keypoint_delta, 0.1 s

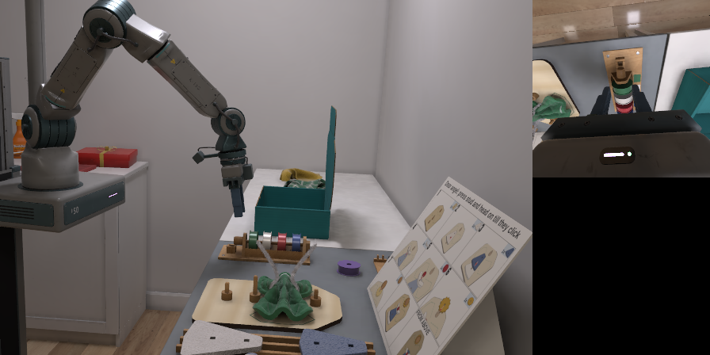R -53 334 1319, 16 99 -2, 7 1 100, 38. Base. Camera 454, 1 18 98, 100 -4 0

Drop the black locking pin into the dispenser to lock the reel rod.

R502501499500501501500501501 B528500500
